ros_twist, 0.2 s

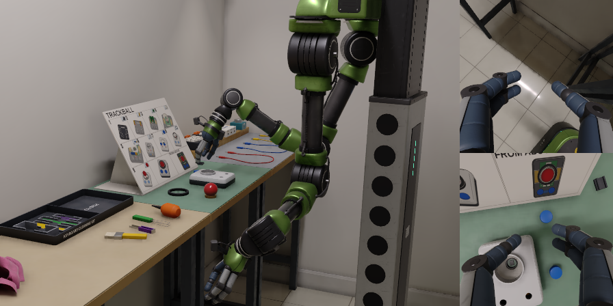R 563 15 879, 40 -11 -91, 2 -99 13, 44, tips 0 -31 145, 12 30 146, -12 30 146. L 211 553 659, 44 36 -82, 64 -77 0, 44, tips 0 31 145, 12 -30 147, -12 -30 146. Base. Camera -529 1839 1379, 46 -86 -22, -88 -48 2

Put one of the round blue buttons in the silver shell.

right_twist: {linear: {x: 0.096, y: -0.064, z: -0.070}, angular: {x: -0.16, y: -0.61, z: -0.09}}
right_gripper: {position: 0.037}
right_thumb: {thumb_x: 0.000, thumb_y: 0.000, thumb_z: 0.000}
right_index: {index_x: 0.000, index_y: -0.011, index_z: 0.001}
right_middle: {middle_x: 0.000, middle_y: -0.011, middle_z: 0.001}
left_twist: {linear: {x: 0.000, y: 0.000, z: 0.000}, angular: {x: 0.00, y: 0.00, z: 0.00}}
left_gripper: {position: 0.044}
left_thumb: {thumb_x: 0.000, thumb_y: 0.000, thumb_z: 0.000}
left_index: {index_x: 0.000, index_y: 0.000, index_z: 0.000}
left_middle: {middle_x: 0.000, middle_y: 0.000, middle_z: 0.000}
cmd_vel: {linear: {x: 0.000, y: 0.000}, angular: {z: 0.00}}
